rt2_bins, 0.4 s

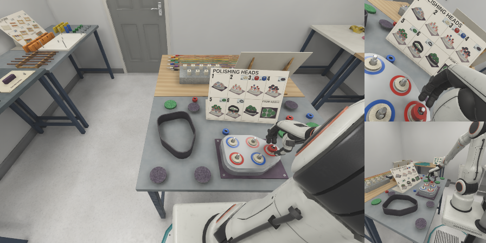R 395 -280 106, 0 0 -100, 100 -3 0, 41, tips 21 35 177, 34 99 178, 9 96 177, -14 59 82, -32 59 75. Base. Camera 19 153 713, 66 -2 -75, -3 -100 0

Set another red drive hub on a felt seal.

0 161 172 154 128 128 113 169 128 128 128 128 127 128 128 128 128 128 129 133 129 125 133 128 128 128
